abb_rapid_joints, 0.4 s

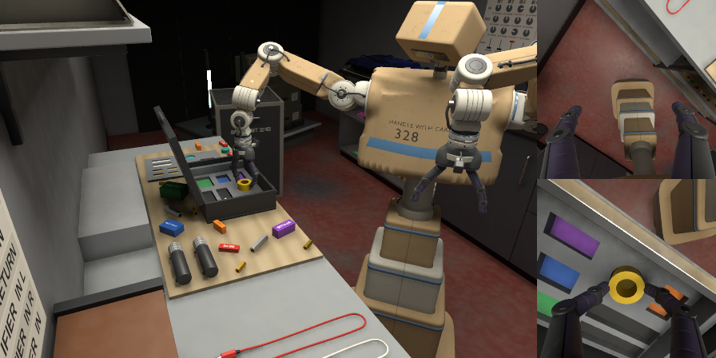R joints 22 114 -48 112 -58 12 26, 188 -588 61, 0 0 -100, 26 97 0, 46, tips 0 -31 146, 0 31 147. L joints 132 -6 -119 76 -67 48 -99, 405 59 228, 0 0 -100, 0 -100 0, 126, tips 0 75 146, 0 -74 147. Torso joints 510. Base. Camera 1298 -31 686, -83 -34 -45, -38 92 -1
T_ROB_R: MoveAbsJ [21.6,114.1,-48.0,111.7,-58.0,11.8,26.2], vmax, fine, tool0;
T_ROB_R: g_MoveTo 46.0;
T_ROB_R: Set_thumb [0.0,-31.3,145.9];
T_ROB_R: Set_index [0.0,31.3,146.5];
T_ROB_L: MoveAbsJ [132.4,-6.4,-119.1,76.0,-67.3,47.7,-98.7], vmax, fine, tool0;
T_ROB_L: g_MoveTo 126.1;
T_ROB_L: Set_thumb [0.0,74.6,146.0];
T_ROB_L: Set_index [0.0,-74.0,146.6];
Set_torso [509.9];
Set_base [0.0,0.0,0.0];

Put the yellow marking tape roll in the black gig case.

T_ROB_R: MoveAbsJ [21.3,113.0,-49.3,111.3,-56.8,10.4,26.0], vmax, fine, tool0;
T_ROB_R: g_MoveTo 31.0;
T_ROB_R: Set_thumb [0.0,-19.3,142.9];
T_ROB_R: Set_index [0.0,12.7,141.6];
Set_base [0.0,0.1,0.0];
